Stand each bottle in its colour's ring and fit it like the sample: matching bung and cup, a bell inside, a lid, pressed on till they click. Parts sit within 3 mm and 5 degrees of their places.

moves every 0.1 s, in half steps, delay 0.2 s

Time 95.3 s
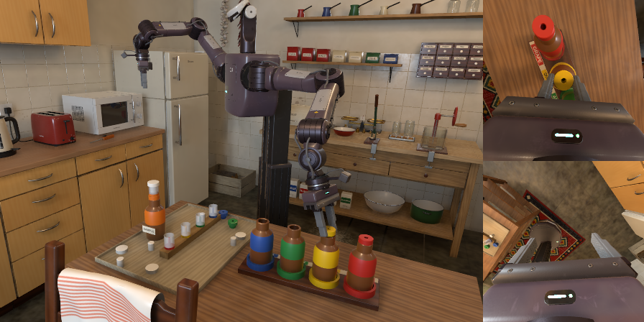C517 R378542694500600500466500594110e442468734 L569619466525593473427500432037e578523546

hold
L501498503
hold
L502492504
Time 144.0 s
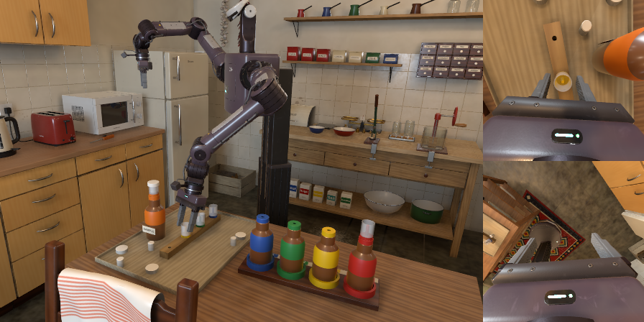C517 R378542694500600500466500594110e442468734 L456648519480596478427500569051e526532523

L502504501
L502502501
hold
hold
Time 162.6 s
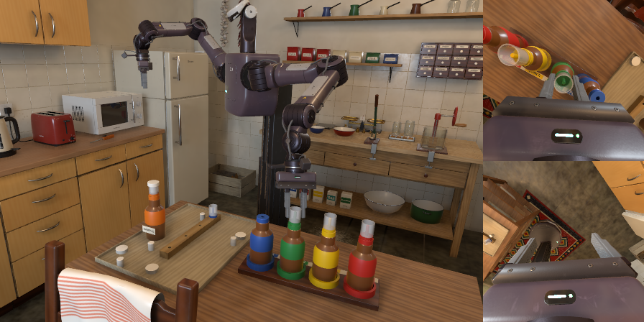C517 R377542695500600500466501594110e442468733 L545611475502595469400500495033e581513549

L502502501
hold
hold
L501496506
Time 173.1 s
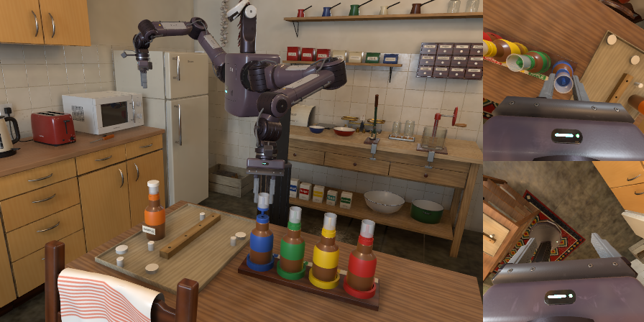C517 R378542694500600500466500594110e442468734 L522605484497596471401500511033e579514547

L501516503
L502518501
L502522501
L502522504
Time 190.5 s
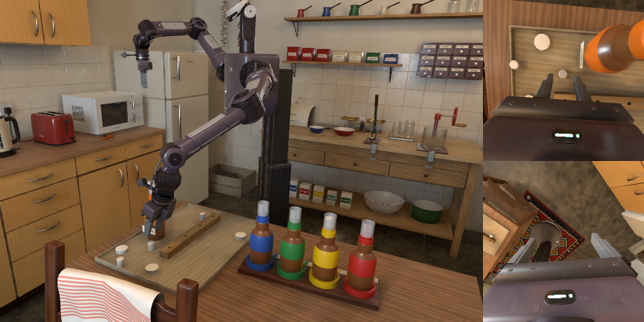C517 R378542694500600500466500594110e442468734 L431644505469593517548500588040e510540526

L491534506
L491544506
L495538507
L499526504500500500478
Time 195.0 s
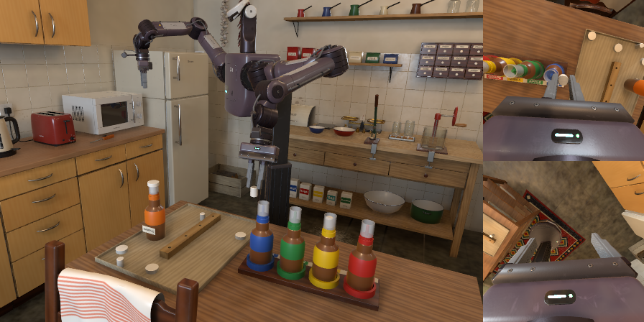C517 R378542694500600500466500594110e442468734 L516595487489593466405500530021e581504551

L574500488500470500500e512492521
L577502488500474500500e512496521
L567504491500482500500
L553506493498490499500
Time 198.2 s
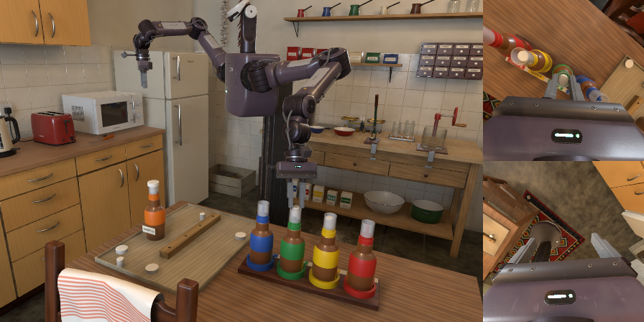C517 R378542694500600500466500594110e442468734 L545604475502593464400500495021e583506554

L501500503
L501490503
L499480504
L494472513
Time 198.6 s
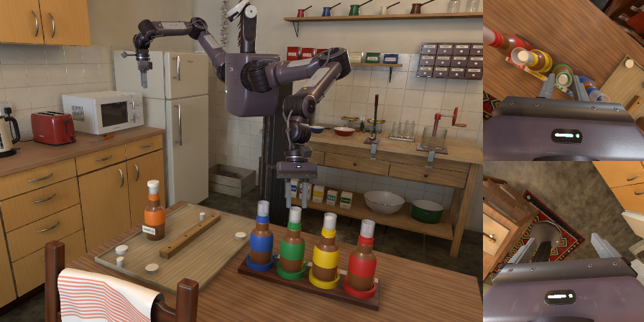C517 R378542694500600500466500594110e442468734 L545604475502593464400500495034e583506554

L483470525500502500500
L467484540500508500500
L454504556500516500506
L449516559502526501500e508502510
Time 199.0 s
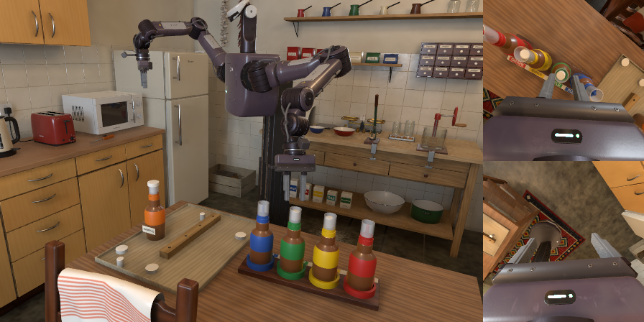C517 R378542694500600500466500594110e442468734 L542598478501593464400500497034e584503557

L449520559503532499500e505504506
L451520556502534501500e502502504
L456520557502536501500
L455520554503536499500
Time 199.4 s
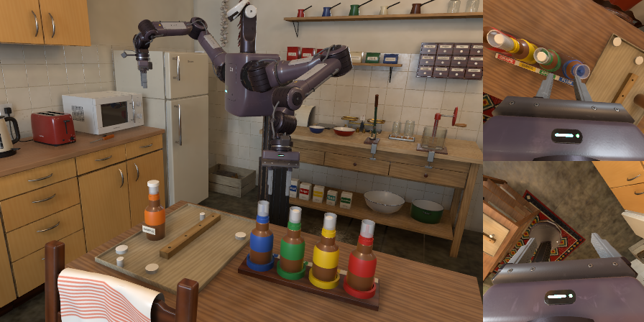C517 R378542694500600500466500594110e442468734 L530601491494594466401500517040e586503558

L458522554503534499500
L456524552502536501500
L456526552500536500500e494504491
L458530554501534498500e491510484
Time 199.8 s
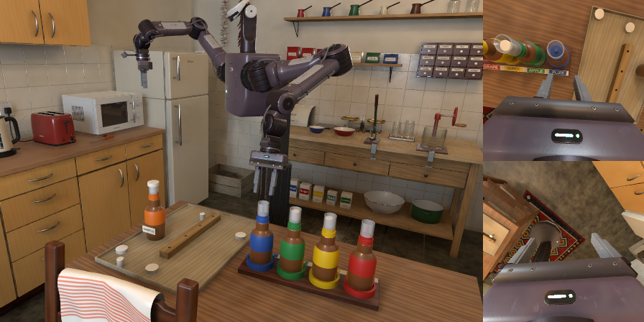C517 R378542694500600500466500594110e442468734 L520605503486594470410500543040e585503558

L457530551503534499500e488510479
L457530551503536499500e484508474
L459532552501536498500e482508473
L460532550501534498500e482510470
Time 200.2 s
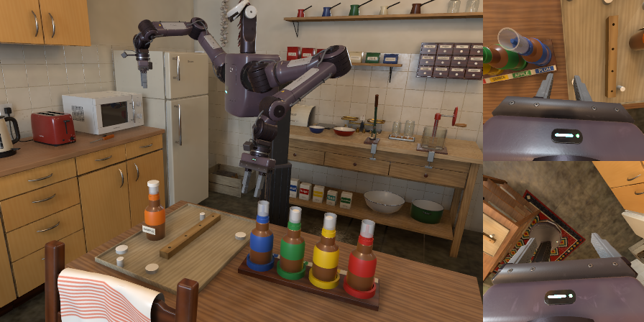C517 R378542694500600500466500594110e442468734 L512611512480595475423500563040e583504554

L460532550501534498500
L459532552500536500500
L461534553501536498500
L462532551501534498500
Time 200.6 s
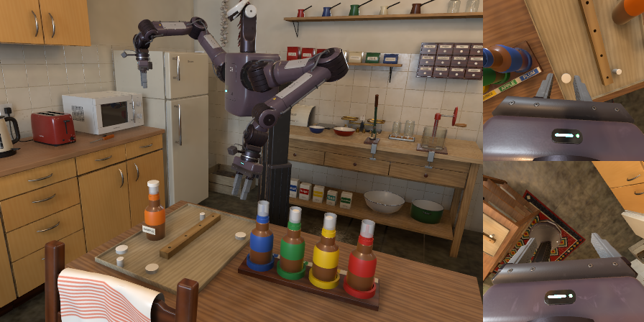C517 R378542694500600500466500594110e442468734 L501619525475595483446501584040e576507545

L462532551501534498500
L462532551501536498500
L460532550501536498500e460530467
L462532551501534498500
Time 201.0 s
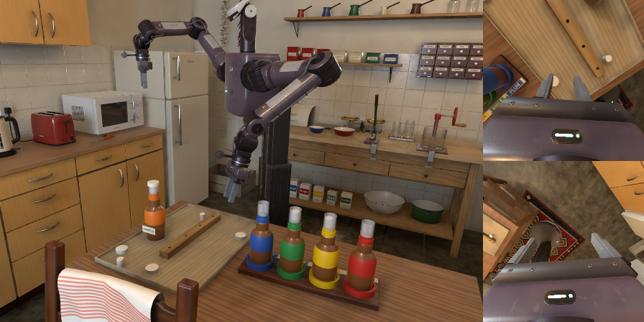C517 R378542694500600500466500594110e442468734 L491626536473596491471500596040e567512536

L462532551500534500500
L462532551500536500500
L462532551499534497500
L458534554499532497500
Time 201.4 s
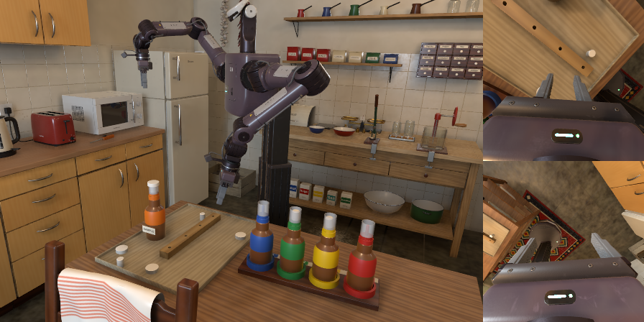C517 R378542694500600500466500594110e442468734 L482633547473596499498500600040e555519529

L457536555500528500500
L462532547500518500500
L471524541500510500500
L482516526
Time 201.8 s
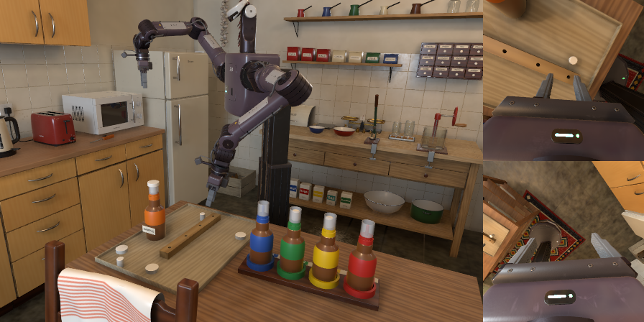C517 R378542694500600500466500594110e442468734 L474640557474597505519500598040e543526525

L490510515
L495506507500500500500
hold
hold
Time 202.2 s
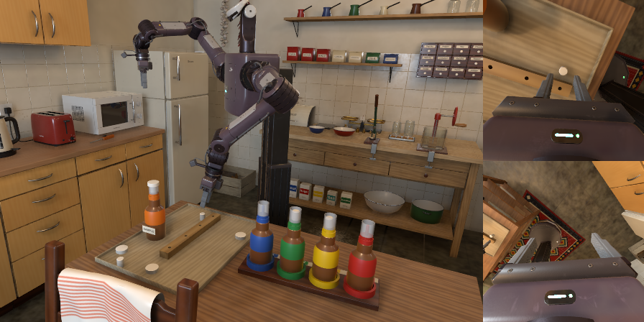C517 R378542694500600500466500594110e442468734 L468644564475597506524500597040e535531524

hold
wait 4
L499512502
L494522501
L492536502
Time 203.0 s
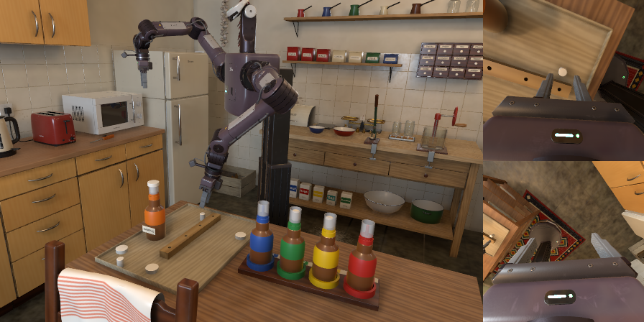C517 R378542694500600500466500594110e442468734 L468644564475597506524500597040e534531524

L489546502
L493540503
L499528502500500500478
L502516501
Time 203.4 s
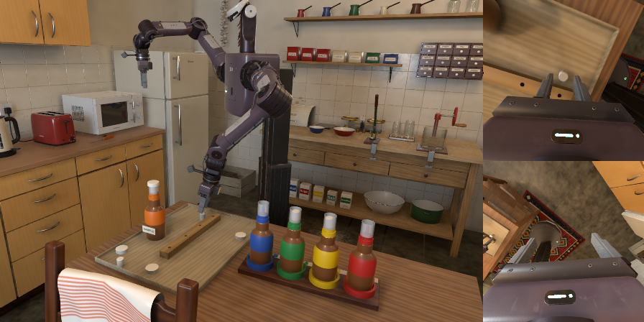C517 R378542694500600500466500594110e442468734 L466651564475597506524500597040e529535524

L503508502
L502504501
hold
hold
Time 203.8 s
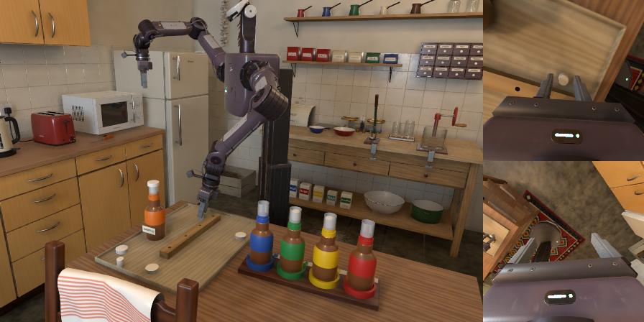C517 R378542694500600500466500594110e442468734 L466655564475597506524500597035e527537524

hold
hold
hold
L502490501
L503478499
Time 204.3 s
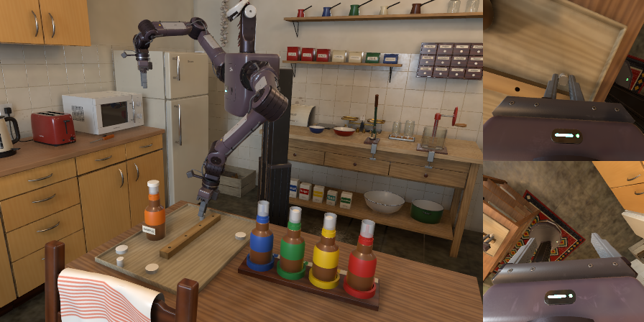C517 R378542694500600500466500594110e442468734 L466655564475597506524500597021e527537524

L505460493
L507444486500498500500
L512432469500490500500
L518428454500482500500
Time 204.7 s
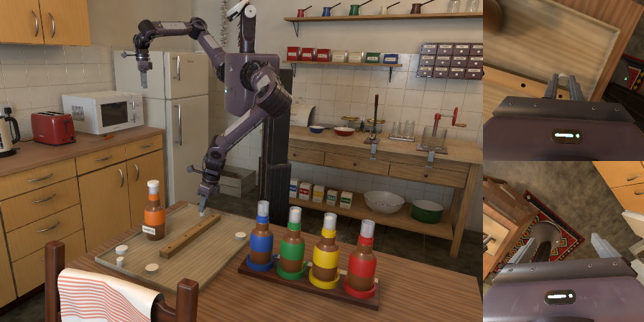C517 R378542694500600500466500594110e442468734 L466648563475597506523500597021e530534524

L518434449500474500500
L516444453500468500500
L516448455500466500500
L515450457500466500500
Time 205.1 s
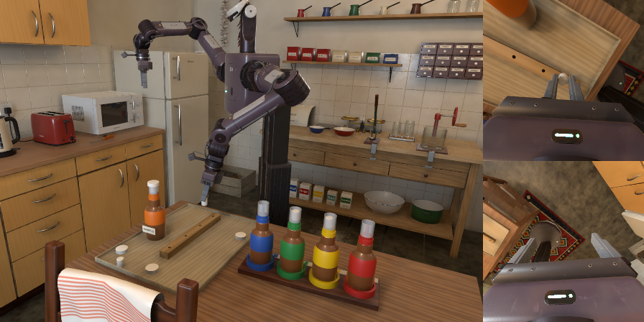C517 R378542694500600500466500594110e442468734 L470631551474597501504500600021e546523526

L515452457500466500500
L518452457498466499500e542492517
L521454459498466499500e538496519
L522458457500466500500
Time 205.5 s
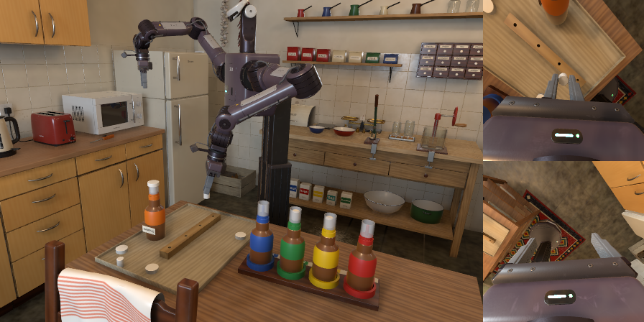C517 R378542694500600500466500594110e442468734 L473621543474597495481500598021e554519528

L525462457500466500500
L527464458500466500500
L530466457500466500500
L532468457500464500500
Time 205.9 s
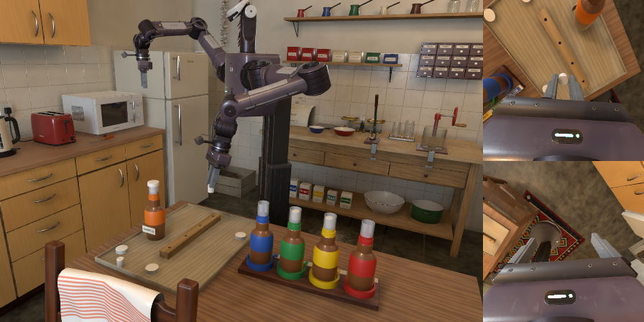C517 R378542694500600500466500594110e442468734 L478611533476596488456500590021e563518533

L537472457500466500500
L540474457498466499500
L541478458498466499500
L544480458500466500500e523502519
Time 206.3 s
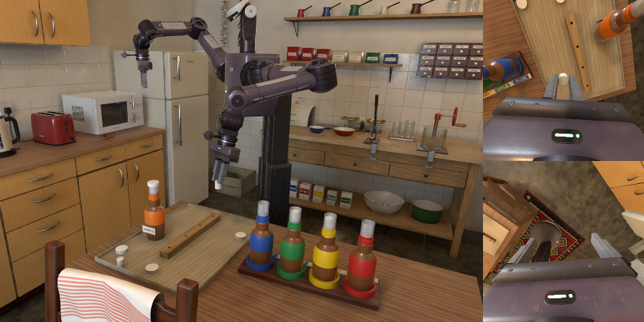C517 R378542694500600500466500594110e442468734 L486604523481597483433500574021e569516538

L547484457500466500500
L549488458500466500500
L551490458500466500500
L554490457500466500500
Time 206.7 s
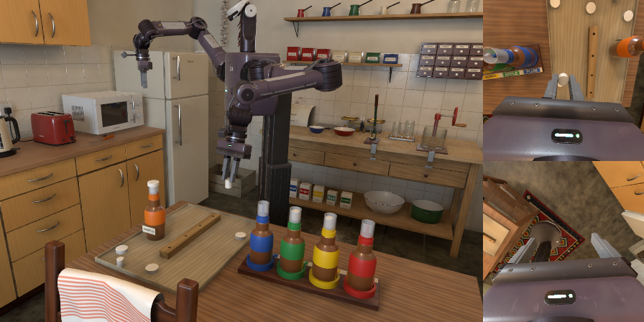C517 R378542694500600500466500594110e442467734 L497599512487597478414500551021e576515544

L556492458498466499500
L557494457498466499500e512504514
L560492456500468500500e510494514
L560492456500474500500e505478511
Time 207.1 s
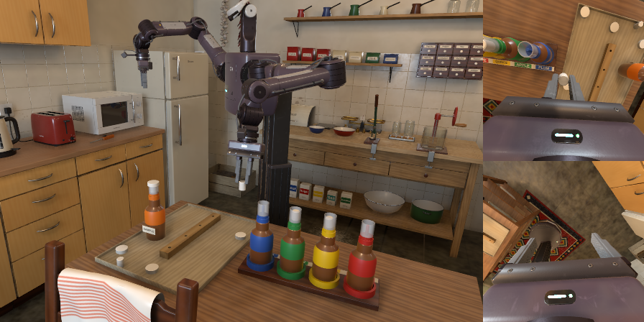C517 R378542694500600500466500594110e442468734 L509597502493596475404500526021e580514548

L553494459500482500500e506476512
L542494468500490500500e504488508
L528496481498496499500
L517498490
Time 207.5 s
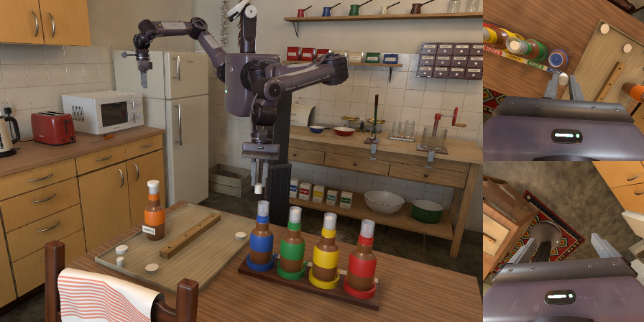C517 R378542694500600500466500594110e442468734 L521595493497597475401500512021e582510551

hold
hold
hold
hold
